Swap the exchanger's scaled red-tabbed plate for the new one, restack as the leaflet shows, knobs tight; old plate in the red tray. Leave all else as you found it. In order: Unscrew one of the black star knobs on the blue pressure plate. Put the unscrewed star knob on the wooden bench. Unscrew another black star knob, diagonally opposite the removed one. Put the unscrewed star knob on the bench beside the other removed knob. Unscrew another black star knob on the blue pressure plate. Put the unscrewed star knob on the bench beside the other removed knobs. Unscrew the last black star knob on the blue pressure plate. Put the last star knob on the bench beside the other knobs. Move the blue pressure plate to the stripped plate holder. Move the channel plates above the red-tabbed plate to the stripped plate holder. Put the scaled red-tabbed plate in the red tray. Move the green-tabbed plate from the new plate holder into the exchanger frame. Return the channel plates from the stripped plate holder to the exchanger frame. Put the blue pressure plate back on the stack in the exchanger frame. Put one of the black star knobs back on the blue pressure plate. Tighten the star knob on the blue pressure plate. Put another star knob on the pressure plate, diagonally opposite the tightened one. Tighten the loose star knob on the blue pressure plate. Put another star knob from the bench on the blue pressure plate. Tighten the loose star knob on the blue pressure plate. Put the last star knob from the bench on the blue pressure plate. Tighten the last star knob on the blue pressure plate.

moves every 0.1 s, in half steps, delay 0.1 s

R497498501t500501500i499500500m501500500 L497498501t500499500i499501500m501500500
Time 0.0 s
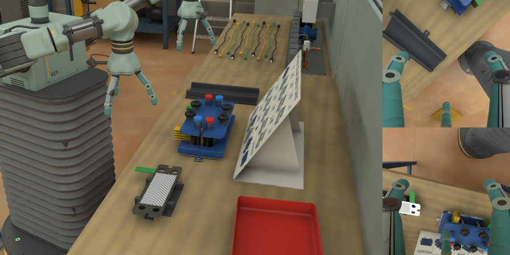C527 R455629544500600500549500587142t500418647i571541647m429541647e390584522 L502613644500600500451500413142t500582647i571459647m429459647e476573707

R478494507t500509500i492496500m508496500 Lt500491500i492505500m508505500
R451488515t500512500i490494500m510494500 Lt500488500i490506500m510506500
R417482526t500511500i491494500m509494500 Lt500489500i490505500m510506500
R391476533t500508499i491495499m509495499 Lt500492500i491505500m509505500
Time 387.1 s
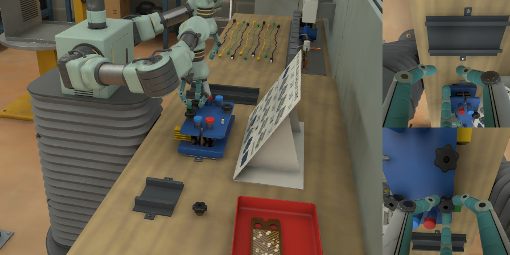C527 R506646583503600503441499581027t500478646i517510645m480511646e481600517 L514629649500600500596500529043t500529647i526485646m475485646e519593715

R499496504505642503500
R499496504504602501500
R501496503503556499500
R501496503
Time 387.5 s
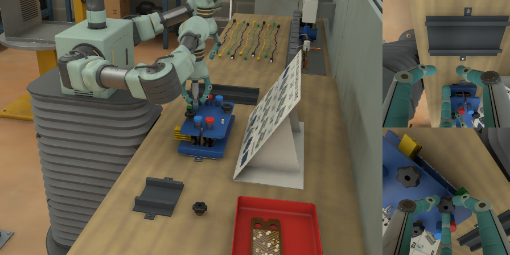C527 R506646583504600503510497599027t500479646i517511645m480511646e482604517 L514629649500600500596500529043t500529647i526485646m475485646e519593715

hold
Ri465479472m539477468
hold
R501494503t500517492i480488489m522486488
R501488503t500499500i499500500m500499500
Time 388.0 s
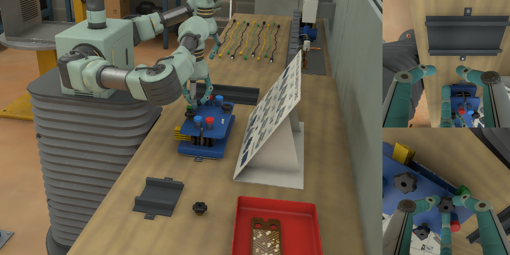C527 R506646583504600503515496599028t500478646i517511645m479511646e482604517 L514629649500600500596500529043t500529647i526485646m475485646e519593715

R501484503501486498500t500499500i501501500m499500500
R501480503499464497500t500498500i502501500m498501500
R499480502498430496500t500498499i502502499m497502499
R499486502496396495500t500496500i504502500m496503500
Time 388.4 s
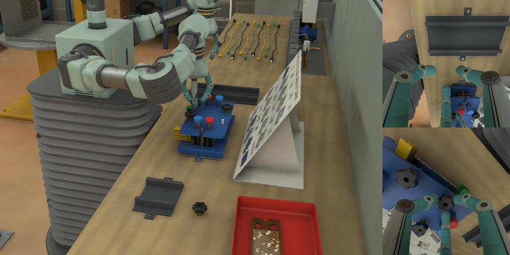C527 R507644584504600504505496600034t500475647i520513646m478512647e482603517 L514629649500600499596500529043t500529647i526485646m475485646e519593715

R500492500494370494500t500495500i505502501
R498498499493356496500t500497500
R498498499493352496500i503501501
R497498501493352496500
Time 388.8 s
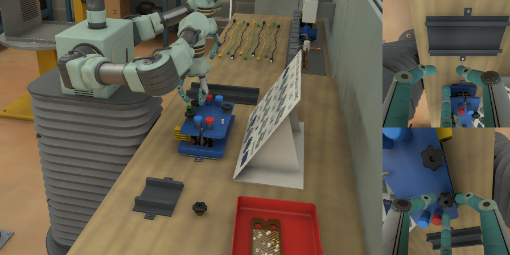C527 R507643584504600504430500572042t500470646i524515647m474514647e480596517 L514629649500600499596500529043t500529647i526485646m475485646e519593715

R497498501494352494500m500501500
R497498501494352494500i501500500
R496498499494352494500
R498496499494352494500
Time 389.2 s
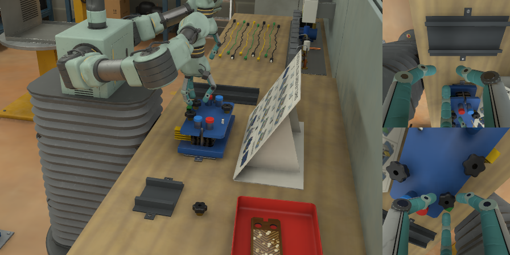C527 R507643584504600504400504497043t500471646i525515647m474515647e479592517 L514629649500600499596500529043t500529647i526485646m475485646e519593715

R498496499494352494500
R498496499494352494500
R497498501494352494500
R497498501494352494500
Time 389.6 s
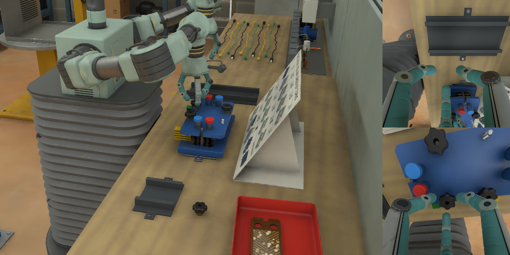C527 R507643584504600504436505424043t500471646i526515647m474515647e477588517 L514629649500600499596500529043t500529647i526485646m475485646e519593715

R497498501494352494500
R497498501494352494500
R497498501494352494500
R498498499494350494500
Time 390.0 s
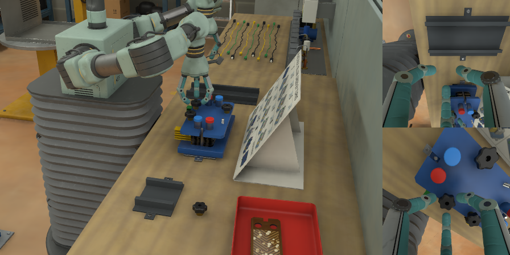C527 R507643584504600504513503401043t500471646i526515647m474515647e476585517 L514629649500600499596500529043t500529647i526485646m475485646e519593715

R498496499494350494500
R498498499494352494500
R497500501494352494500
R497502501494352494500
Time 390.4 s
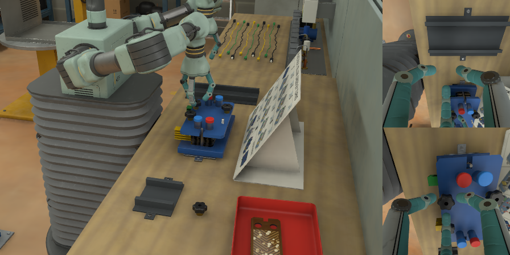C527 R507643584504600504583499444043t500471646i526515647m474515647e475583517 L514629649500600499596500529043t500529647i526485646m475485646e519593715

R497508501492352494500
R497514501493352493500
R497514501494376494500
R497508501497420498500
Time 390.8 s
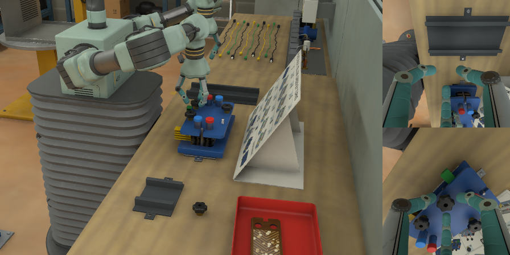C527 R507645584504600504599495513043t500471646i526515647m474515647e475582518 L514629649500600499596500529043t500529647i526485646m475485646e519593715

R498502499
hold
hold
hold
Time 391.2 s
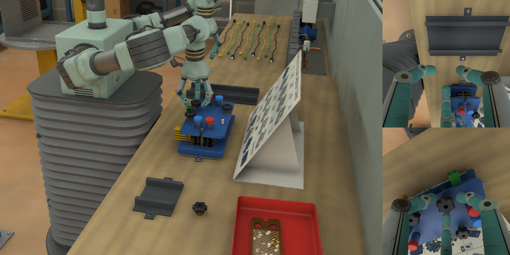C527 R507646584504600504593495537043t500471646i526515647m474515647e475582518 L514629649500600499596500529043t500529647i526485646m475485646e519593715

Rt500503501i496498500m504498500
Rt500504501i495497500m504497500
R497496501t500504500m504497500
Rt500506500i495497500m504497500
Rt500506500i495497500m505497500
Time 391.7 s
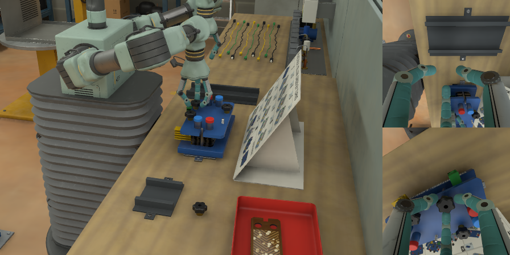C527 R507646583504600504593495537033t500475647i521512647m478512647e475582518 L514629649500600499596500529043t500529647i526485646m475485646e519593715

R497498501500504500500t500501500i495497500m501500500
R497498501500524500500t500507497i492495496m509495496
R497498501502550501500t500520490i477487485m524486485
R497498501503586502500t500526486i471483479m531482479
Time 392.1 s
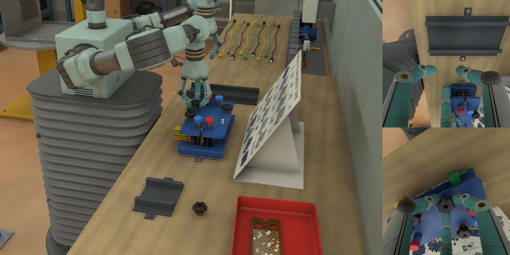C527 R507646584504600503596495527029t500477647i519510647m480512647e475582518 L514629649500600499596500529043t500529647i526485646m475485646e519593715

R497498501505616503500t500524487m529482480
R497496501505638503500i472484481m529482481
R497496501507646504500t500523488
R497496501507648504500t500524487i470484479m530481480
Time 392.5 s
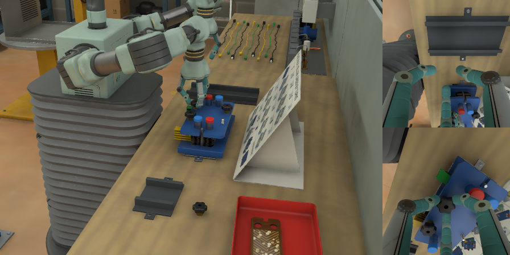C527 R507646583504600503591498459028t500478646i519510646m481512646e476584518 L514629649500600499596500529043t500529647i526485646m475485646e519593715

R497496501507648504500t500527485i466482475m533479476
R497496501507650504500t500530482i464480471m536477472
R497496501507650504500t500532481i462479469m537476470
R497496501507650504500t500531481
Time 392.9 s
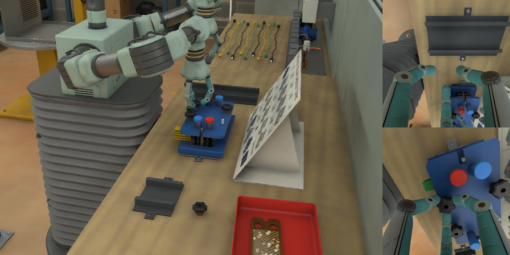C527 R507646583504600503530502405028t500478646i518510646m481512646e476586517 L514629649500600499596500529043t500529647i526485646m475485646e519593715

R496496502507648504500
R496496502508648506500
R496496502507648504500
R496496502508648503500
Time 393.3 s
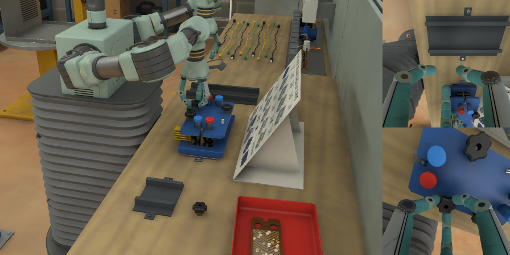C527 R507646583504600503450504414027t500478646i519510646m481512646e478590517 L514629649500600500596500529043t500529647i526485646m475485646e519593715

R498496503508648503500
R498496503508648503500
R498496503509650504500
R498496503507650504500i462481470m536476471e513536499
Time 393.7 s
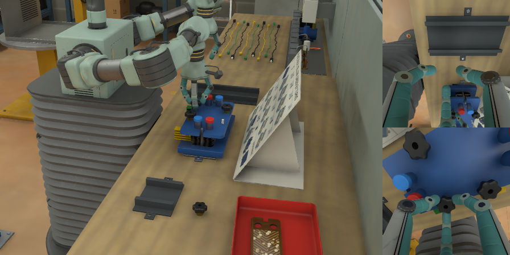C527 R507646583504600503402504479027t500478646i519509646m481512646e479593517 L514629649500600500596500529043t500529647i526485646m475485646e519593715

R498496503507648504500
R498496503507648504500
R499496504508648503500
R499496504508648503500
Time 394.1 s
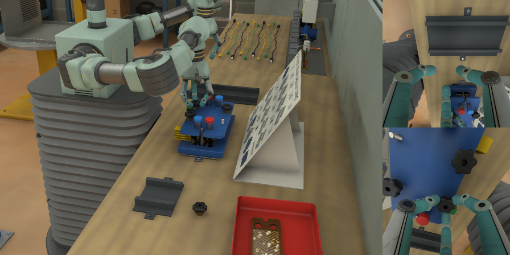C527 R506646583503600503419501559027t500478646i517510645m480511646e481599517 L514629649500600500596500529043t500529647i526485646m475485646e519592715

R499496504508648503500
R499496504507648504500
R501496503505642503500i464480471m538477469
R501496503503602502500
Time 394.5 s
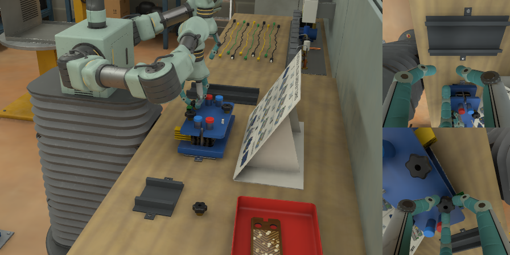C527 R506646583504600503489497599027t500478646i517511645m480511646e482604517 L514629649500600500596500529043t500529647i526485646m475485646e519592715

R501496503502558501500
hold
hold
R501496503501500498500
